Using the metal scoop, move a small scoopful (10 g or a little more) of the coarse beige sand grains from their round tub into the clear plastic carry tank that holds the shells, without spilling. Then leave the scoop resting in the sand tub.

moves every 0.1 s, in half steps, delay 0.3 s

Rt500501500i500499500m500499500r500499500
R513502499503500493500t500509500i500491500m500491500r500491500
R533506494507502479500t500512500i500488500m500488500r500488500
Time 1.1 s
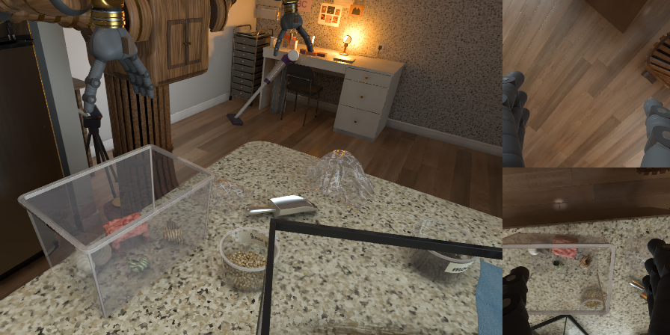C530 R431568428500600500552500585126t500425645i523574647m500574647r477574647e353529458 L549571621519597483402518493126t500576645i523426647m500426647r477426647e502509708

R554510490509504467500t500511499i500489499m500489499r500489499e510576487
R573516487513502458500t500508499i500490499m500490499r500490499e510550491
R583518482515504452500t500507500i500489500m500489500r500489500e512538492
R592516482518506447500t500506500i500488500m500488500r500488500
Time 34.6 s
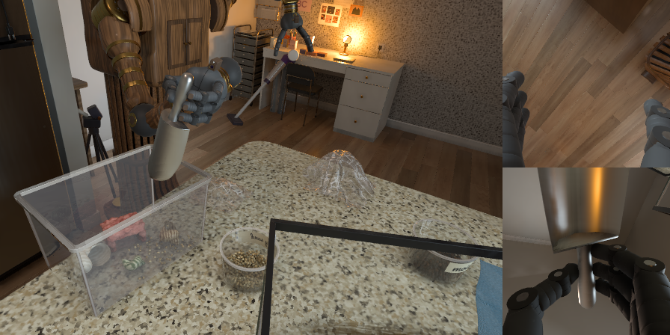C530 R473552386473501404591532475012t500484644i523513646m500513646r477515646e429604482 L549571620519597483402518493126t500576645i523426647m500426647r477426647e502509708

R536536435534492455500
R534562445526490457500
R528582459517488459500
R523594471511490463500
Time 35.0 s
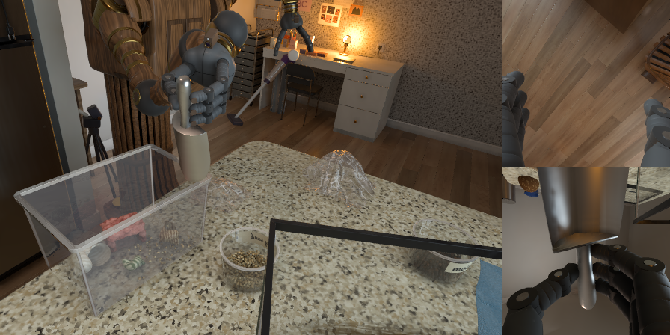C530 R479550370481537409598507483012t500484644i523513646m500513646r477515646e438582469 L549571620519597483402518493126t500576645i523426647m500426647r477426647e502509708

R523600477508494471500
R523596481505500476500
R520584489507502483500
R516566492506504490500
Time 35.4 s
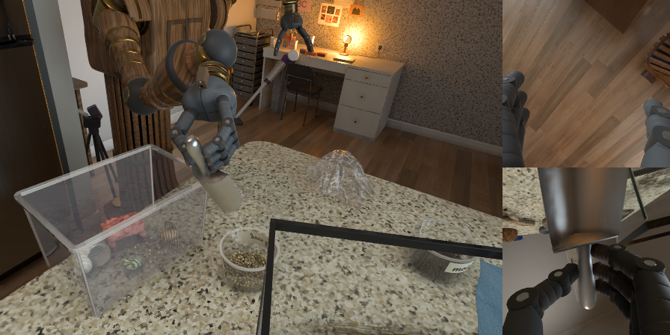C530 R484565362499550414598483488012t500484644i523513646m500513646r477515646e433580465 L549571620519597483402518493126t500576645i523426647m500426647r477426647e502509708

R509548493505504493500
R505534493t500528484
R502516496501500498500
hold
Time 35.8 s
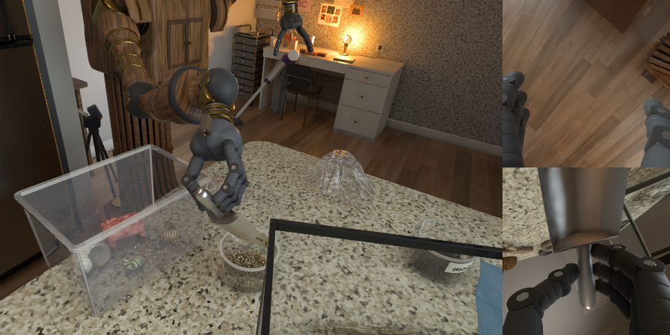C530 R490585359504555416594470485012t500484644i523513646m500513646r477515646e432583466 L549571621519597483402518493126t500576645i523426647m500426647r477426647e501508708

hold
hold
R503498503
R502512505503502499500
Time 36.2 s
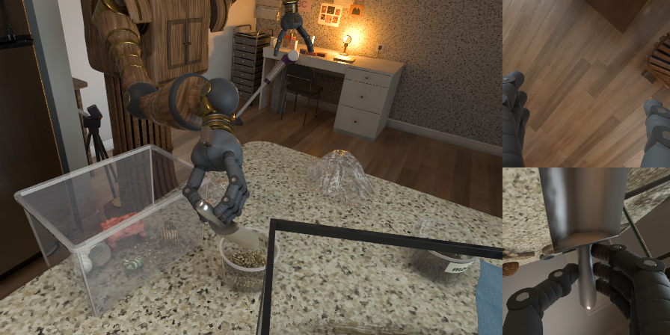C530 R490589358505555417594469484011t500485644i523513646m500514646r477515646e433584467 L549571620519597483402518493126t500576645i523426647m500426647r477426647e501507707

R499530508504506495500 L499500502
R497548512505508493500
R498558514508510492500
R502556516508508492500
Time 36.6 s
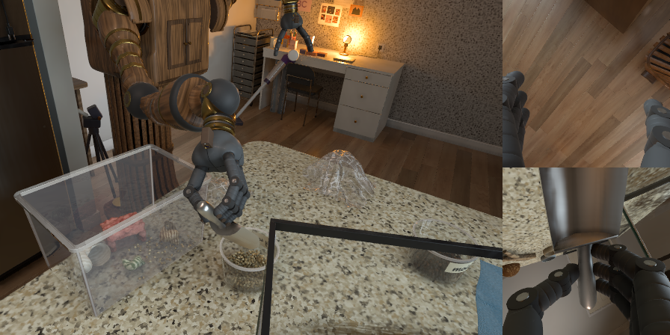C530 R491591359504556417593468483011t500485644i523513646m500514646r477515646e433584467 L549571620519597483402518493126t500576645i523426647m500426647r477426647e502508708

R506552518507504494500
R510542517507502494500
R507532514507500494500
R504524512506500496500
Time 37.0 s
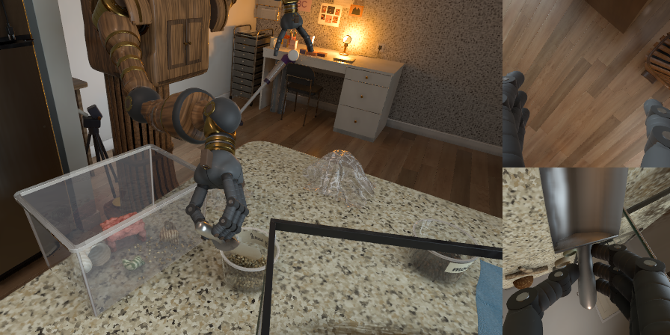C530 R491603362502560420590464476011t500485644i523513646m500514646r477515646e432588469 L549571620519597483402518493126t500576645i523426647m500426647r477426647e502509708

R506520511504500495500 L497498501
R511518509504500495500
R513516505
R509510504503500499500 L502500501
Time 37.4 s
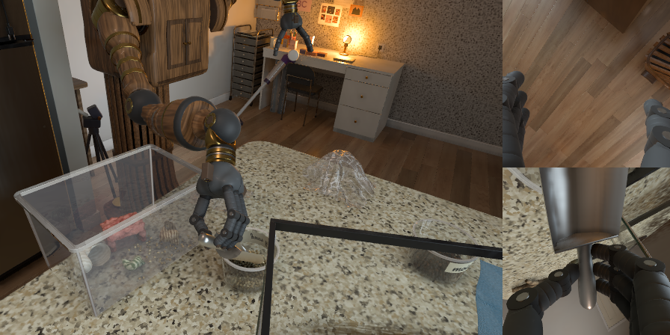C530 R491610365503563422589463473011t500485644i523513646m500514646r477515646e432590471 L549571620519597483402518493126t500576645i523426647m500426647r477426647e502509708

R504506506
R498502504501500498500
R495500502
hold
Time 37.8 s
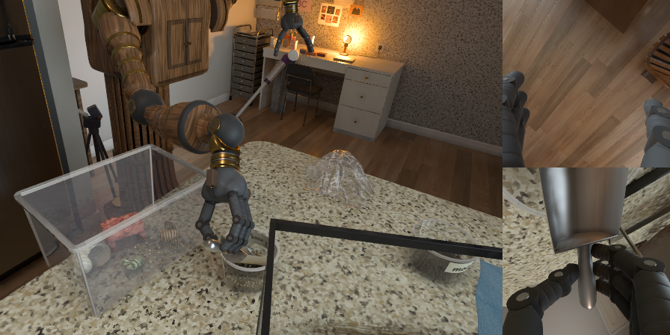C530 R494614366505565424588461472011t500485644i523513646m500514646r477515646e433590472 L550571620518597483402518493126t500576645i523426647m500426647r477426647e502509708

hold
hold
hold
hold
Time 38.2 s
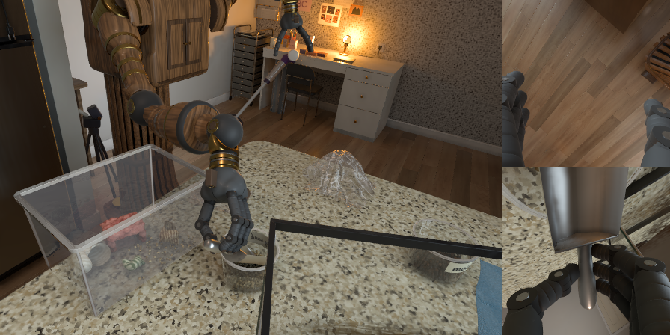C530 R494614366505565424588461472011t500485644i523513646m500514646r477515646e433591472 L549571620519597483402518493126t500576645i523426647m500426647r477426647e502509708

hold
R496500498
hold
R499498502
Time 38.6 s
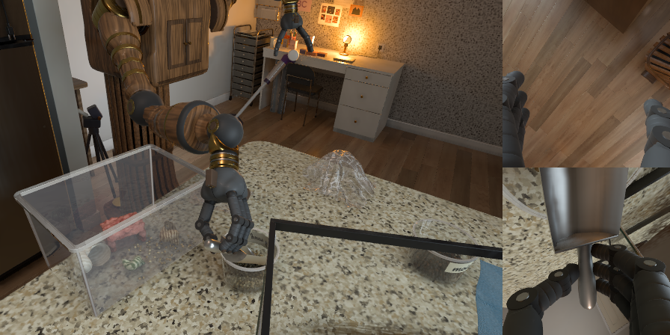C530 R494614366505565424588461472011t500485644i523513646m500514646r477515646e433591472 L549571620519597483402518493126t500576645i523426647m500426647r477426647e502509708

hold
hold
hold
hold
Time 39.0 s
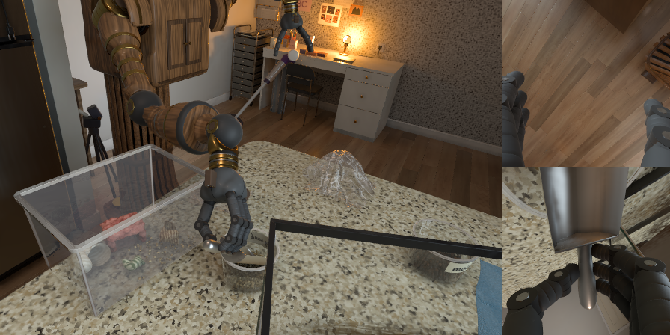C530 R494614366505565424588461472011t500485644i523514646m500514646r477515646e432591472 L549571620519597483402518493126t500576645i523426647m500426647r477426647e502509708

hold
hold
hold
R497498501
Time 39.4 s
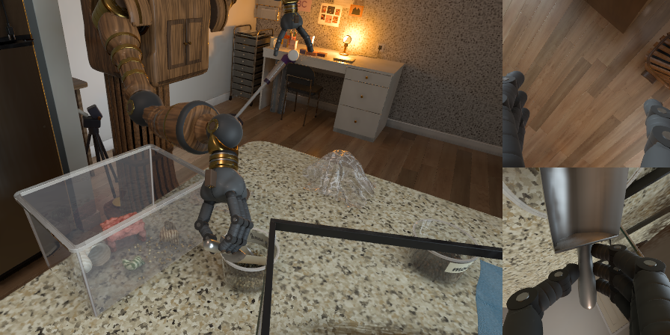C530 R494614366505565424588461472011t500485644i523514646m500514646r477515646e432591472 L549571620519597483402518493126t500576645i523426647m500426647r477426647e502509708

Rt500521490i500489496m500488495r500486495
Rt500507498i500496499m500496499r500495499
Rt500499500i500501500m500501500r500501500
Rt500498500i500502500m500502500r500502500
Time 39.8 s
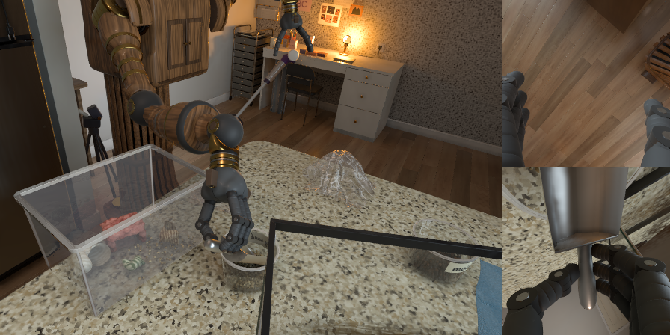C530 R494614367505565424588461473011t500485644i523514646m500514646r477515646e433591472 L549571621519597483402518493126t500576645i523426647m500426647r477426647e501509708

Rt500497500i500503500m500503500r500503500
Rt500497500i500504500m500504500r500504500
Rt500494500i500506500m500506500r500505500
Ri500506500m500506500
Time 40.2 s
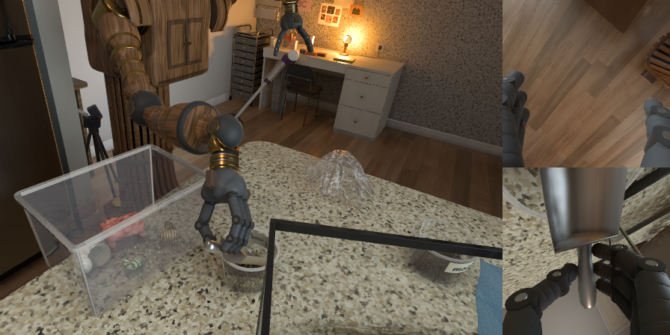C530 R494615366505565424588461472016t500482645i523516646m500516646r477517647e432591472 L549571620519597483402518493126t500576645i523426647m500426647r477426647e501509708

Rr500503500
hold
R499498502t500496500i500503500m500503500r500503500
R499492508t500497500
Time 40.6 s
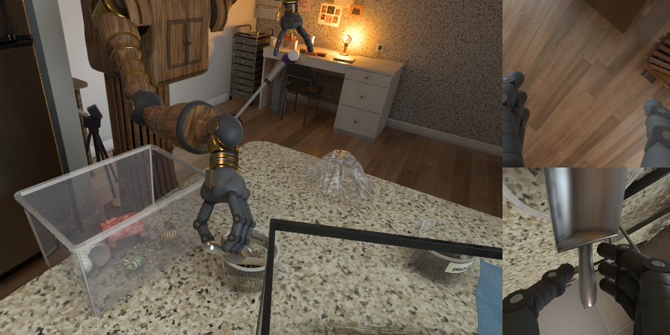C530 R494614366505565424588461472027t500477645i523521646m500522646r477522647e432591472 L549571620519597483402518493126t500576645i523426647m500426647r477426647e502509708

R498484516t500496500i500504500m500504500r500504500
R493468527t500497500
R494450534t500496500i500504500m500504500r500504500
R501430535t500496500i500504500m500503500
